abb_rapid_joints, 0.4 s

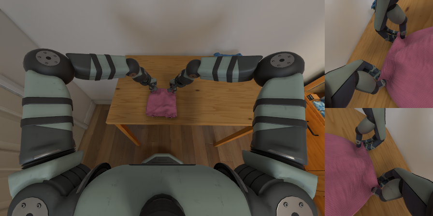R joints 111 21 57 96 44 7 -36, 549 -68 24, -11 -4 -99, 93 36 -12, 4, tips 14 34 103, 17 51 105, 3 49 104, -11 46 103. L joints 113 18 52 92 38 2 -40, 559 62 23, -12 4 -99, -90 43 12, 3, tips 14 -34 102, 17 -50 105, 3 -50 105, -10 -46 102. Torso joints 647. Base. Head 0 60. Camera 122 0 562, 49 0 -87, 0 -100 0
T_ROB_R: MoveAbsJ [111.1,21.0,56.7,95.8,44.4,7.4,-36.4], vmax, fine, tool0;
T_ROB_R: g_MoveTo 3.5;
T_ROB_R: Set_thumb [14.1,34.1,102.6];
T_ROB_R: Set_index [17.5,51.1,105.0];
T_ROB_R: Set_middle [3.3,49.5,104.3];
T_ROB_R: Set_ring [-10.9,46.4,102.5];
T_ROB_L: MoveAbsJ [112.6,18.2,52.0,91.9,38.4,2.0,-39.7], vmax, fine, tool0;
T_ROB_L: g_MoveTo 3.2;
T_ROB_L: Set_thumb [13.8,-34.2,102.1];
T_ROB_L: Set_index [17.3,-50.2,104.9];
T_ROB_L: Set_middle [3.3,-49.7,104.6];
T_ROB_L: Set_ring [-10.2,-46.0,102.2];
Set_torso [646.6];
Set_base [0.0,0.0,0.0];
Set_head [0.0,60.1];

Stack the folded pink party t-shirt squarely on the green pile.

T_ROB_R: MoveAbsJ [114.6,21.4,57.7,96.7,46.5,4.6,-35.3], vmax, fine, tool0;
T_ROB_R: g_MoveTo 0.5;
T_ROB_R: Set_thumb [15.1,47.5,96.9];
T_ROB_R: Set_index [17.4,39.0,101.1];
T_ROB_R: Set_middle [3.3,44.0,102.8];
T_ROB_R: Set_ring [-10.9,44.8,102.5];
T_ROB_L: MoveAbsJ [116.2,18.6,52.9,93.1,40.4,-0.5,-38.6], vmax, fine, tool0;
T_ROB_L: g_MoveTo 0.0;
T_ROB_L: Set_thumb [14.8,-47.2,97.1];
T_ROB_L: Set_index [16.9,-39.5,101.0];
T_ROB_L: Set_middle [3.4,-45.0,102.7];
T_ROB_L: Set_ring [-10.0,-45.5,102.1];
Set_base [0.1,0.0,0.0];
